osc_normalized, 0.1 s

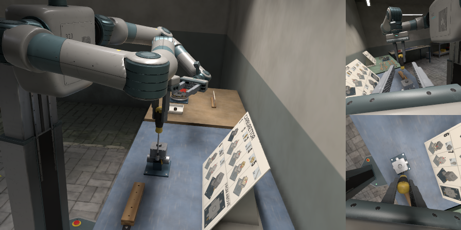R 430 46 247, 0 0 -100, 93 -36 0, 33. L 449 262 286, -17 -99 -3, -99 17 1, 56. Base. Camera 743 -910 660, -25 90 -37, 96 29 6

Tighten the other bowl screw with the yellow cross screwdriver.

[0.002, -0.006, 0.000, -0.001, -0.001, -0.325, 1.00, 0.000, 0.000, 0.000, 0.000, 0.000, 0.000, 0.12, 0.000, 0.000, 0.000]
